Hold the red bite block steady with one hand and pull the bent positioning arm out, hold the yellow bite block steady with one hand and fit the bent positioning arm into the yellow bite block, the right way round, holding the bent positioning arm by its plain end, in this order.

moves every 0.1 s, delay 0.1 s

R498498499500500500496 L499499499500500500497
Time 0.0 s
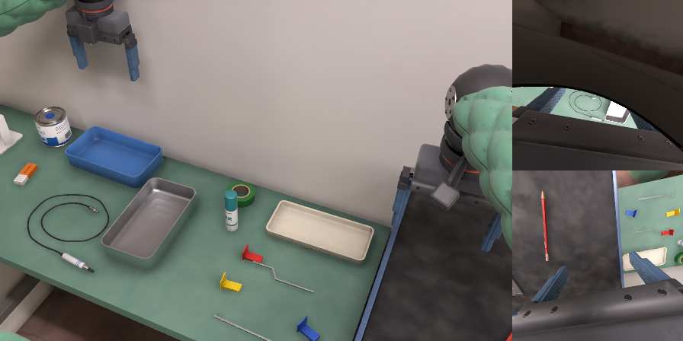C543 R565640372500600500407500536110e543564249 L427644482500600500593500464110e312639470

R495499500500501500500 L502499496e506496501
R491500502501504501479 L508499490500500500483e506487504
R485501505501508503500 L516500482e508473508
R478502508501512505462 L525502473501500499485e515465509
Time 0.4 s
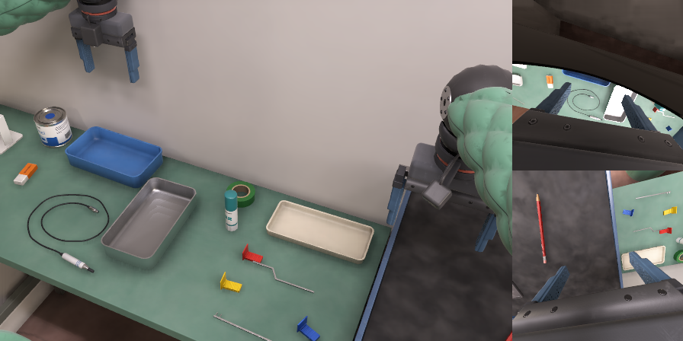C543 R563640373498600501409498540110e543565249 L430644479500600500593500464093e312636471

R473504511502515506500 L532503466e522458509
R471505512502516506468 L535504463500500499484e528456507
R471506511501516506500 L534505464500500500500e534470502
R473505510501516507484 L534506464501501499483e539489497
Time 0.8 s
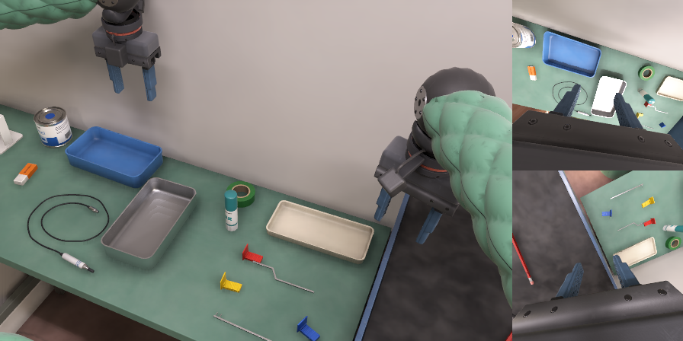C543 R551643379490599504421490560055e545570251 L445646465500600501593501464062e319618475

R474506510501516507500 L535508463
R475508510500516507487 L534507464500500499485
R476509509499516507500 L533509464
R478510508499516507500 L531510467501500499492
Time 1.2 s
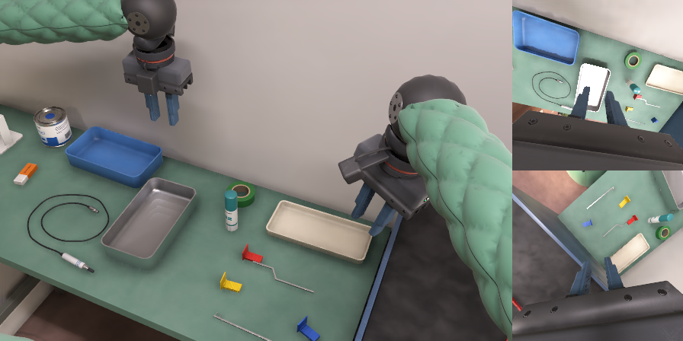C543 R541647384481598507440482578026e547577253 L460650449500600502593500463029e336616473

R479510508499516508500 L531512468
R480511507499515508500 L528512470501500499500e536506487
R481512507499515508500 L525513472
R483512506498516508500 L523513475501501499500
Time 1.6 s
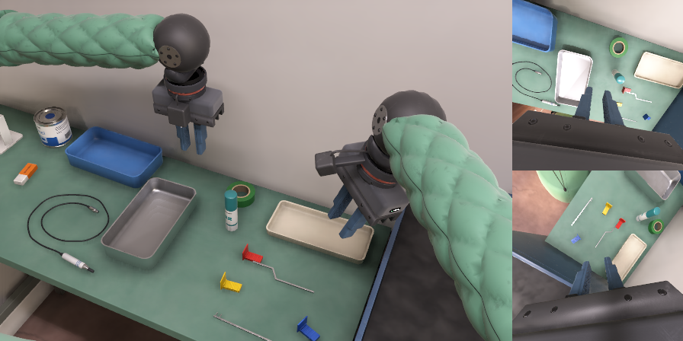C543 R532653388472595511463478590026e548584255 L474656435501600503593500463020e351619468

R484513506498516508500 L522515476
R485514505498515508500 L521515477501500499500
R486515504497515508500 L519517479
R488516504496515508500 L516517482501500500500
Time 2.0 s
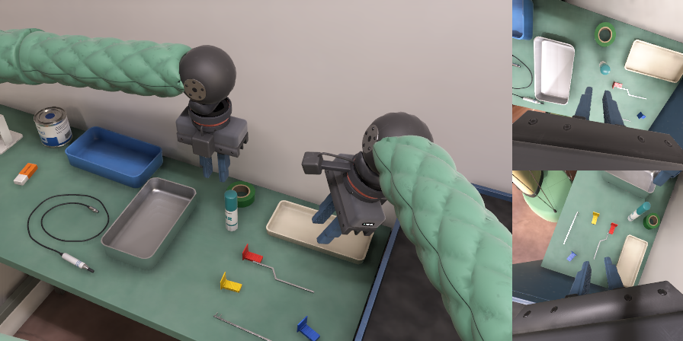C543 R526660390463592515488479597026e549589256 L484664425502600504593500463020e363623463

R489517504496514509500 L514518483
R490518503496515509500 L514519485501501499500e519508488
R491518502495515509500 L512520487
R492519502495514509500 L509521488501500499500
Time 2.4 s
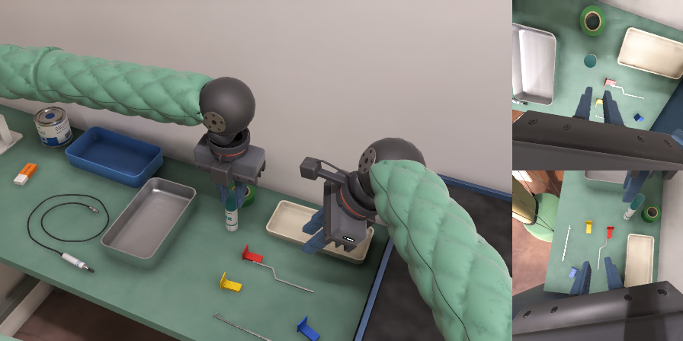C543 R522668392455587518513486598026e550595258 L491673419502600506593501462020e370626458

R494520502495514509500 L508523490501500499500
R495518501495513508500 L506522493
R496514500496510506500 L504522494501500500500
R497510499497507505500 L503522495
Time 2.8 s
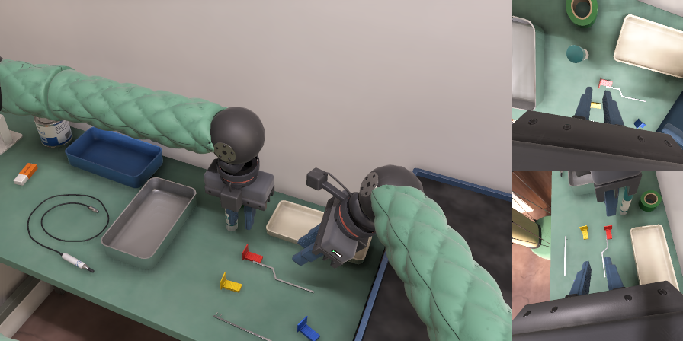C543 R519677393448582521533497594026e550600258 L495684415502600507593501462020e374631454

R498505499499504503500 L501517497501501499500
L500512498e505505495
L499506499
hold
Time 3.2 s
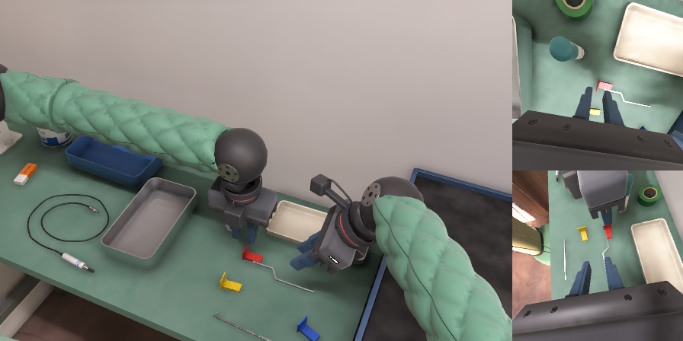C543 R519679393446581523538500592026e550601258 L496691414503600508592501461020e375635453

hold
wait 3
R498497499 L498497499
R498496499
L498497499
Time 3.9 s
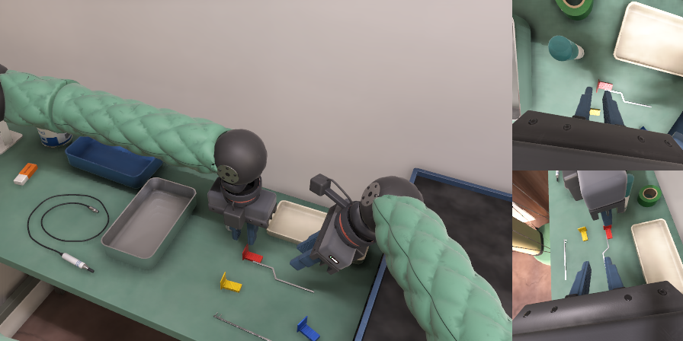C543 R519679393446581523538500592026e550601258 L496691414503600508592501461020e375635453

hold
hold
L499505500
L500512500
L500517500
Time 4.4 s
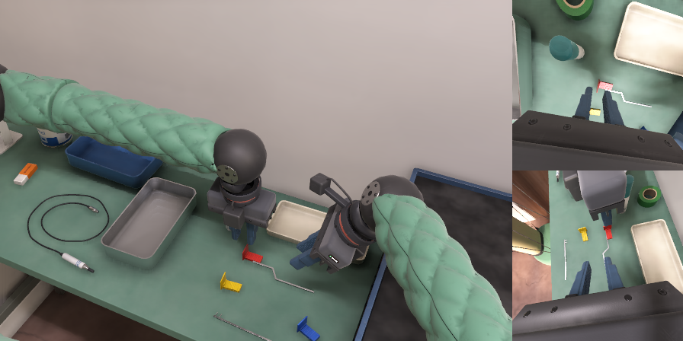C543 R519679393446581523538500592026e550601258 L496692414503600508592501461020e375636452

L500519500
L499515500
L499509499
L499504499
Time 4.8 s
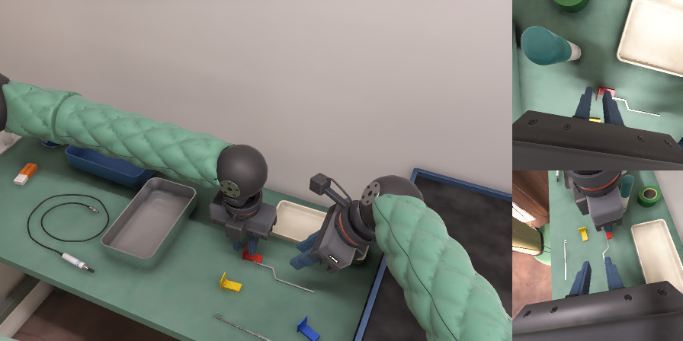C543 R519679393446581523538500592026e550601258 L496700414503600508592501461020e375640451

L499502499
hold
hold
L498498500501500500480
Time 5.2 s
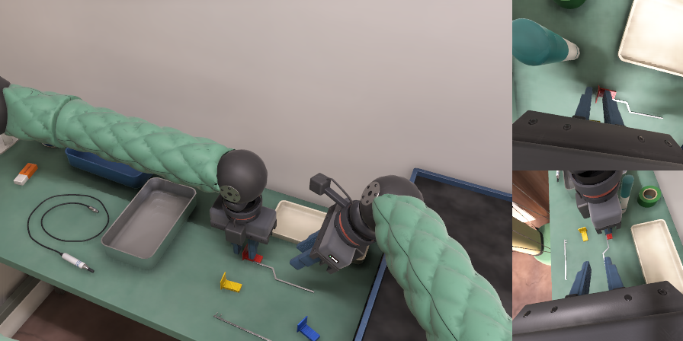C543 R519679393446581523538500592026e550601258 L496702414503600508592501461020e375641450

hold
hold
hold
hold
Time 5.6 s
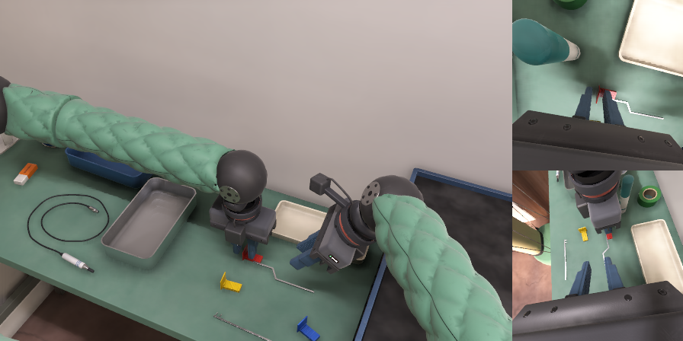C543 R519679393446581523538500592026e550601258 L496702414503600509592501461020e375641451

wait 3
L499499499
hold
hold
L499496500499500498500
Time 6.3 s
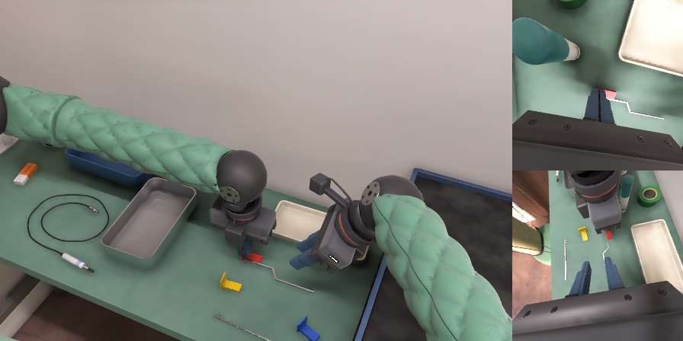C543 R519679393446581523538500592026e550601258 L496702414503600509592501461001e375641450

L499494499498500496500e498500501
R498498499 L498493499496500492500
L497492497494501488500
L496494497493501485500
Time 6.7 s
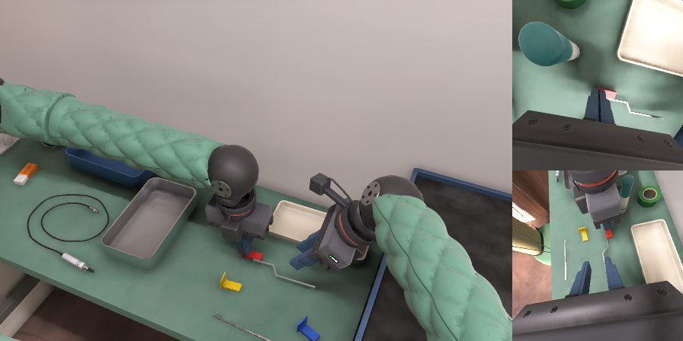C543 R519679393446581523538500592026e550601258 L496700413511599504592491462001e371641452

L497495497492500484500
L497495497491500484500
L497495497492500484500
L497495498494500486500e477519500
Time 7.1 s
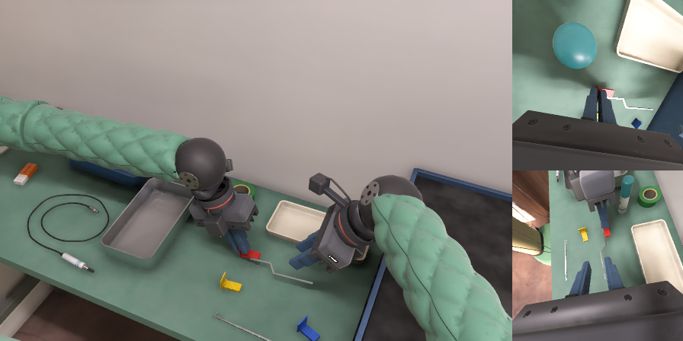C543 R519679393446581523538500592026e550601258 L495698412534594492586465464003e358651455

L497496498495501490500
L498497498497501495500
hold
hold
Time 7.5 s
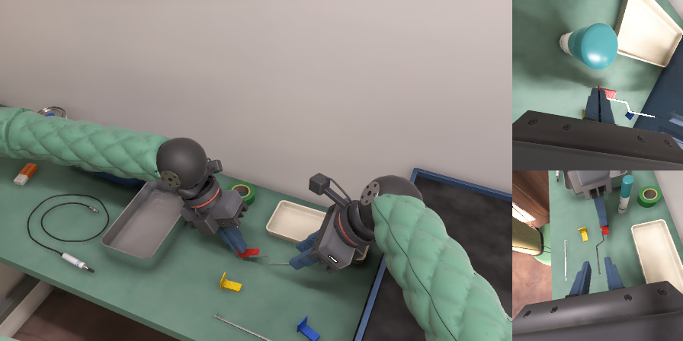C543 R519679393446581523538500592026e550601258 L494697412545588487581453466001e349657456

hold
R496505500500501500496
R492512502500501500490
R488518503 L499498500
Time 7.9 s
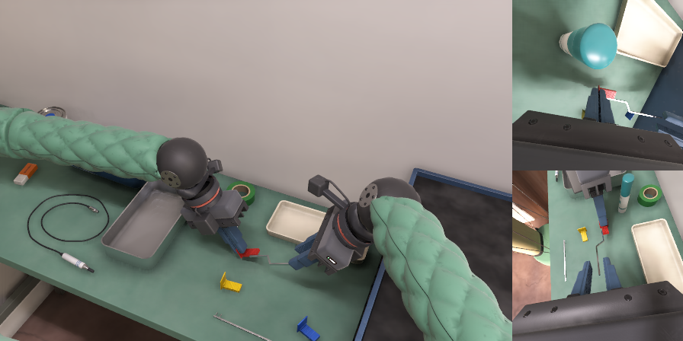C543 R518681394446581523539500592015e550602259 L494697412545588487581453466001e349657456

R486520504501501499500
R489516504
R493509502
R495504500
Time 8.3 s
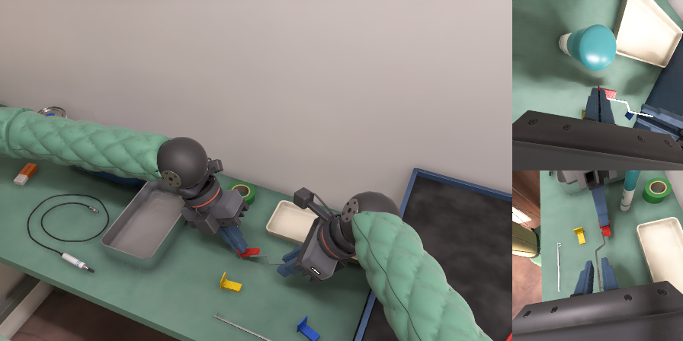C543 R513689396446581524539499592016e550611260 L495697412545588487581453466001e349657456

R497502499
R498500500
hold
R499498499
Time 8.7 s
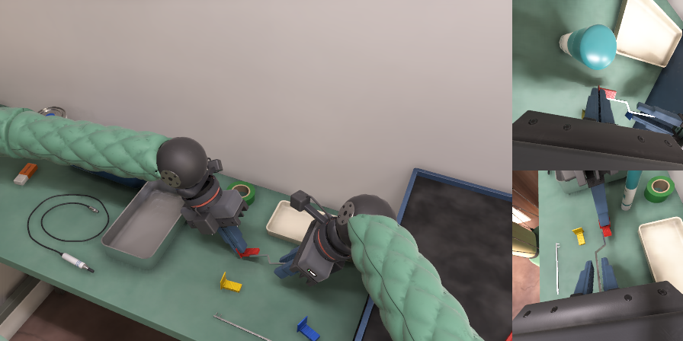C543 R512690396446581524539499592016e549613260 L494697412545588487581453466001e349657456

R499498499500500500484
R499498499
hold
hold
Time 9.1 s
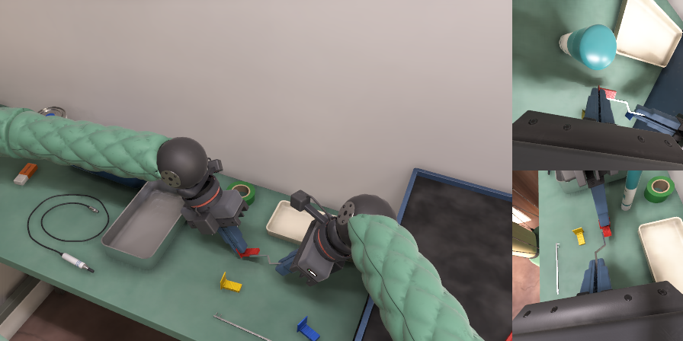C543 R512690396446581524539499592003e549613261 L494697412545588487581453466001e349657456

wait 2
R498499498
R497499496
R497498495499499500500
R497498494
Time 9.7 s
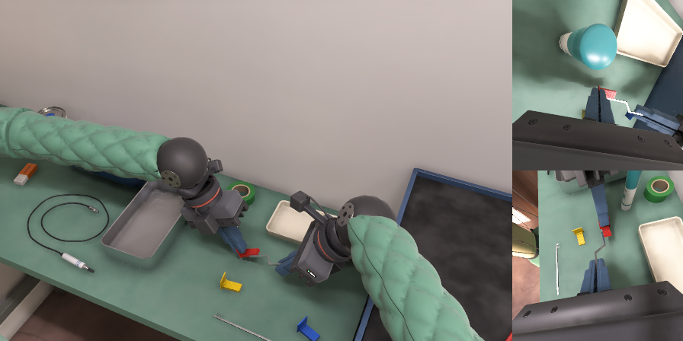C543 R512691396446581525540498592002e549612260 L494697412545588486581453465001e349657456

R497499494
R496499494
R496498494
R496498493 L499498502
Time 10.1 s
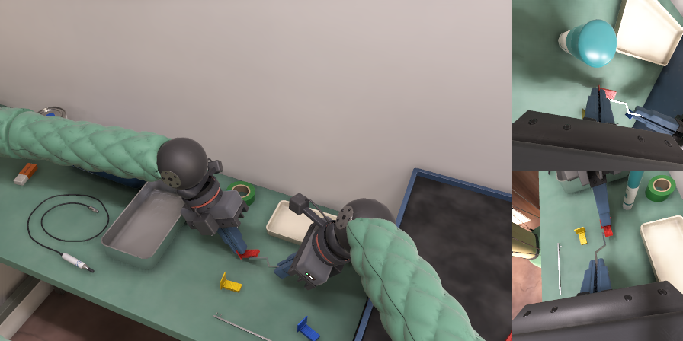C543 R512691394447581525541499591002e549609259 L494697411545588486581453465001e349657456

R497498495500500500500
R498498496
hold
hold
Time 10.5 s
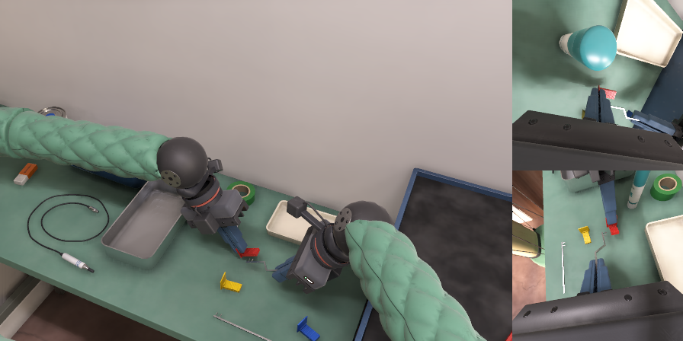C543 R511690392446581524540499592002e550607259 L494697412545588486581453465001e349657456

hold
R503495497 L500500500502500503500
R507492495 L500500500503500507500
R509491495 L501500500505500512500
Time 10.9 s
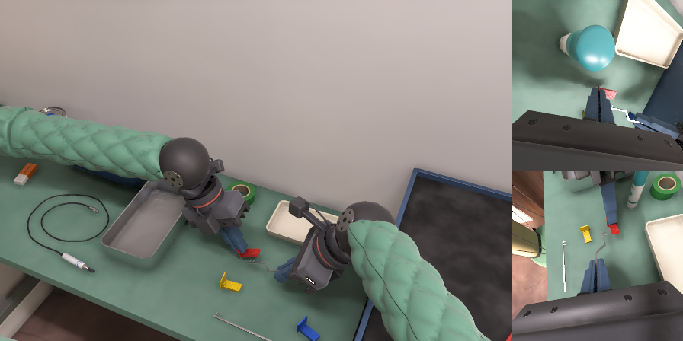C543 R512690392446581524540499592002e550606259 L495697412542590488583456465001e350656456

R509492496499499499500 L501502501507499515500
R505494497 L501501502507499516500
L501502502507500516500
L501501502507500516500e537478490
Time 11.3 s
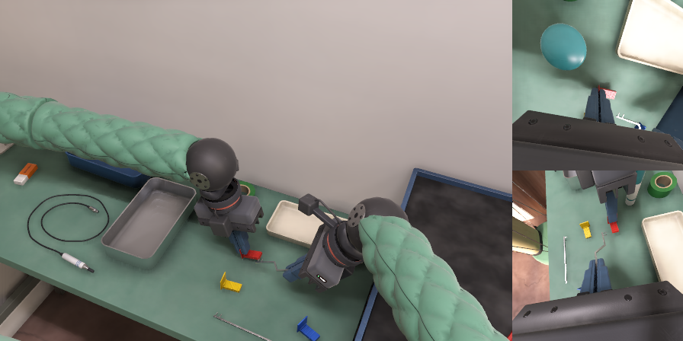C543 R515687390446581522539500592002e550601258 L496699413521598497590479462001e362648454

L500501501506500515500
L500502501504500510500
L499504500502500505500
hold
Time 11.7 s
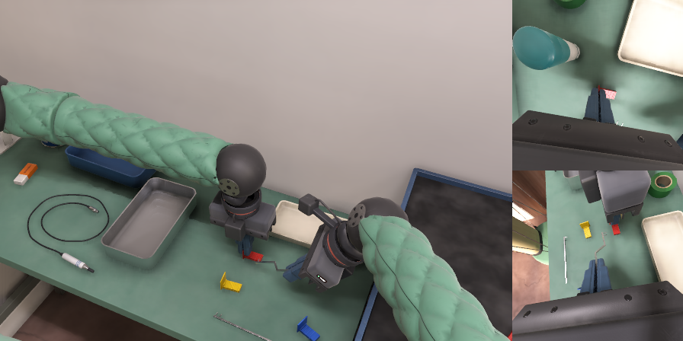C543 R515687390446581523539500592002e550601258 L496701414503600505592499462001e374640451

L498500500500500500519
hold
L499500500
hold
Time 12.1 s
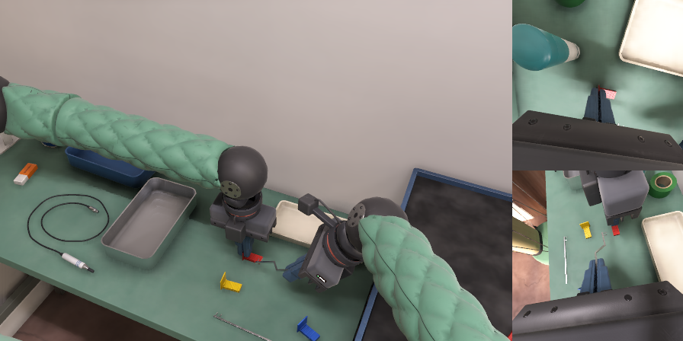C543 R515687390447581523539500592002e550601258 L496702414502600505592500461013e375641451

hold
L499498499
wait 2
L499494499
R498499498 L498490499
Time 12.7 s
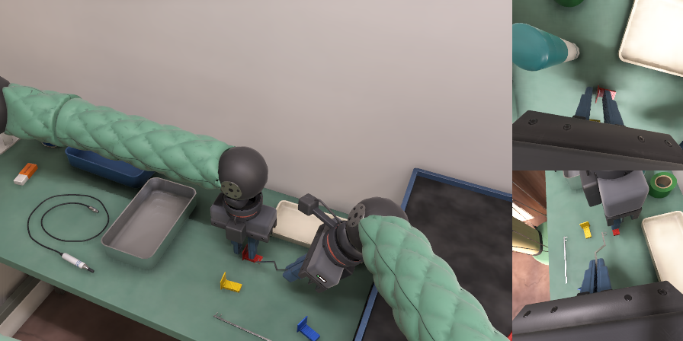C543 R515687390446581523539500592002e550601258 L496702414502600505592500462020e375641451

R496499494 L497485496
R494500489500499500500 L494483492500499500500
R490500482500497500500 L489485484500498500500
R487501477500496500500 L485489477501497500500e503499499
